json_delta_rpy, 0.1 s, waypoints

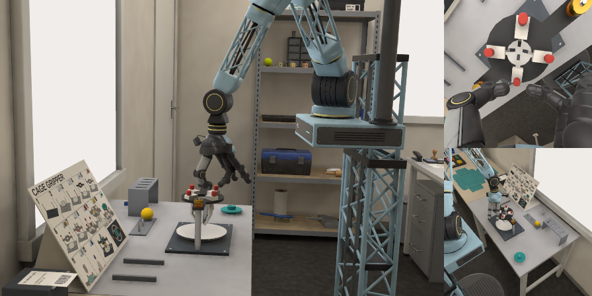R 488 244 191, 1 0 -100, -74 -68 -1, 29, tips 0 -27 158, 30 122 159, 0 25 160, -30 125 157. Base. Camera 515 1873 574, -3 -99 -15, -100 2 3

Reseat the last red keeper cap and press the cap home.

{"arm": {"position": {"x": 0.1, "y": 3.2, "z": -12.5}, "rotation": {"roll": 0.1, "pitch": -0.1, "yaw": 1.0}, "thumb": {"thumb_x": 0.0, "thumb_y": -1.0, "thumb_z": 0.1}, "index": {"index_x": 0.0, "index_y": 3.1, "index_z": -3.0}, "middle": {"middle_x": 0.0, "middle_y": 1.0, "middle_z": 1.2}, "ring": {"ring_x": 0.0, "ring_y": 0.1, "ring_z": -0.1}}, "base": {"forward": 0.0, "left": 0.1, "turn_left": 0.0}}
